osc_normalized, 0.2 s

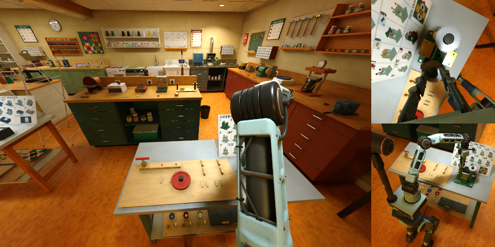R 545 -208 217, 0 1 -100, -68 -73 0, 40. Base. Camera 9 143 676, 84 8 -54, 9 -100 0

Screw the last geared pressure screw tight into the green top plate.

[-0.002, -0.001, 0.000, -0.003, 0.003, 0.640, 0.42, 0.000, 0.000, 0.000]
